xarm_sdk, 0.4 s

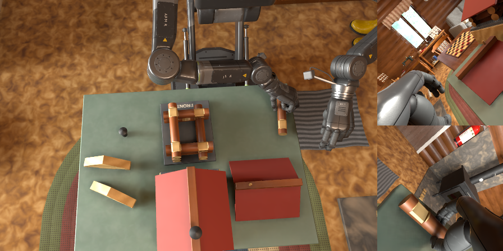R 411 156 800, 32 6 -95, 13 99 10, 26, tips 15 25 124, 24 66 125, 7 66 125, -10 40 66, -21 39 59. L 575 220 932, 35 0 -94, -90 26 -33, 42, tips 14 -18 124, 24 -75 125, 6 -75 126, -10 -40 66, -21 -39 60. Base. Camera 854 -219 1850, -36 3 -93, 7 100 0
right.set_servo_cartesian([410.6, 156.2, 800.5, 174.0, 17.8, 170.7])
right.set_gripper_position(227)
right.move_thumb(15.0, 25.2, 124.1)
right.move_index(23.7, 65.9, 125.3)
right.move_middle(6.7, 65.8, 125.2)
right.move_ring(-9.7, 40.1, 65.6)
right.move_little(-21.5, 39.2, 59.2)
left.set_servo_cartesian([575.0, 220.1, 932.5, -160.4, 5.0, -104.5])
left.set_gripper_position(375)
left.move_thumb(14.4, -17.8, 124.0)
left.move_index(23.7, -75.2, 125.2)
left.move_middle(6.4, -75.2, 125.5)
left.move_ring(-9.8, -40.0, 66.3)
left.move_little(-21.4, -39.1, 59.5)
base.move(0.0, 0.0, 0.0)

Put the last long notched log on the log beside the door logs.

right.set_servo_cartesian([410.6, 147.2, 826.0, 173.5, 17.7, 171.1])
right.set_gripper_position(86)
right.move_thumb(16.8, 44.9, 119.4)
right.move_index(22.8, 57.1, 123.2)
right.move_middle(5.6, 55.9, 122.3)
right.move_ring(-9.7, 40.5, 61.2)
right.move_little(-20.4, 40.2, 54.9)
left.set_servo_cartesian([575.0, 220.0, 932.6, -160.4, 5.0, -104.5])
left.move_thumb(14.5, -17.2, 124.0)
left.move_index(23.8, -74.6, 125.1)
left.move_middle(6.4, -75.3, 125.5)
left.move_ring(-9.8, -39.8, 66.1)
left.move_little(-21.3, -39.2, 59.4)
